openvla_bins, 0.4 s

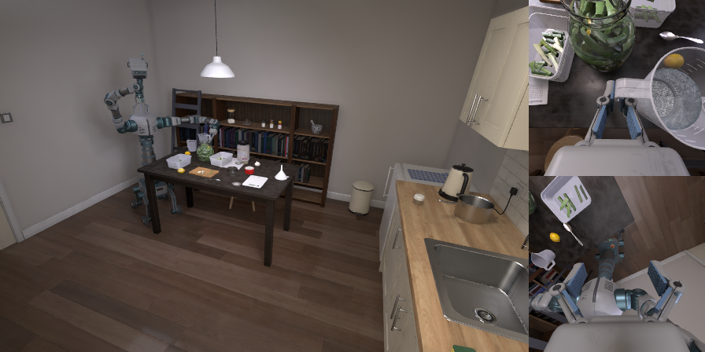R -1096 -571 2441, -3 91 40, -78 23 -58, 96. L -591 -391 2959, -28 90 -33, -94 -18 31, 6. Base. Camera 1022, 3 -92 -40

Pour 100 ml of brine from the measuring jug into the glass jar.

128 128 128 128 128 128 255 156 95 122 130 87 112 0 128 128 128
